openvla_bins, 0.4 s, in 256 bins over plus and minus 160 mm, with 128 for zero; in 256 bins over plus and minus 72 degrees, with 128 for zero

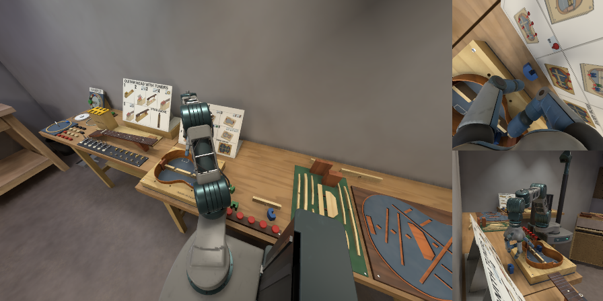R -190 -49 925, -1 74 67, 98 13 -13, 52, tips 0 -22 158, -24 0 99, 0 49 157, -126 0 136. Base. Head -69 43. Camera 694, 0 -73 -68

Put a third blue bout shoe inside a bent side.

126 126 138 129 139 137 83 128 128 128 128 128 128 128 128 128 128 128 128 128 128 128 128 128
